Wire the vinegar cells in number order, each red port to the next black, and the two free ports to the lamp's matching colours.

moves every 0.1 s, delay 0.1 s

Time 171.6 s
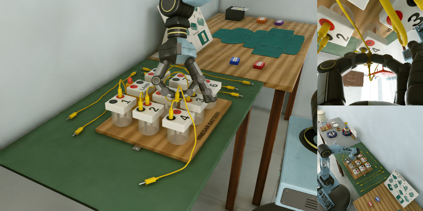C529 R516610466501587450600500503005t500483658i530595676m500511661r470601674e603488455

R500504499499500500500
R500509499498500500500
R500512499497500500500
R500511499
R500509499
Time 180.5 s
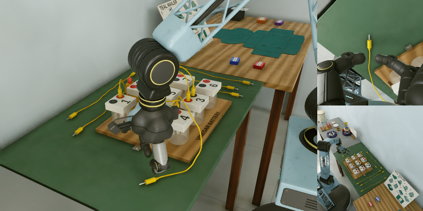C529 R497630412496599511459488590020t500478658i530624657m500520660r470623659e586493439

R501506502500499501500
hold
hold
R500500500
hold
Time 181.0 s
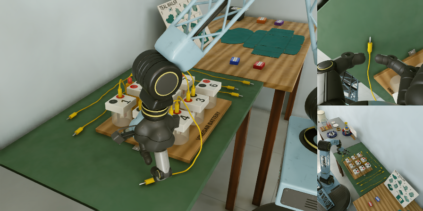C529 R497632412495599511457488590020t500478658i530624657m500520660r470623659e586493439

R499505501
R499514502
R498522503
R498525503
R499523503
R499519502
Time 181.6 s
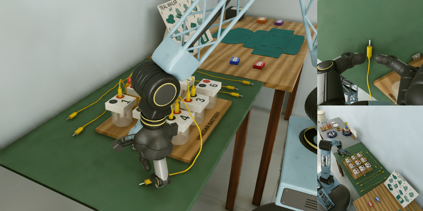C529 R496642413495599511457488590020t500478658i530624657m500520660r470623659e578496438

R500511501
R500505501
hold
hold
Rt500502501m500496500r500502498
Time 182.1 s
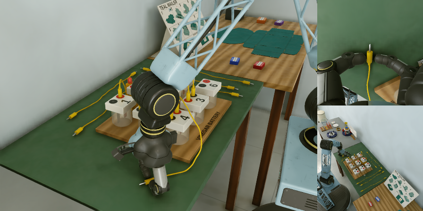C529 R496645413495599511457488590019t500478657i530624657m500520660r470623659e577496438

Rt500503501m500495500
Rm500495500
Rt500503501m500495500
Rt500503501m500495500
Rt500503501m500495500
Rt500498500m500499499
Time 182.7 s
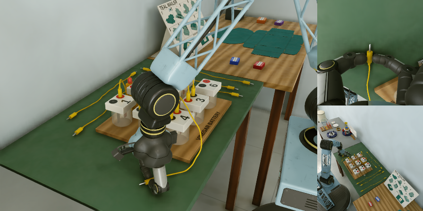C529 R496645413495599511457488590009t500482657i530624657m500514660r470622659e577496438

Rt500501499i500498502m500495497r500501499
R500501501i500496504r500499501
R500498500t500502500i500495504r500498502
R501491500i500493506r500498502
R501480498t500503499i500493505
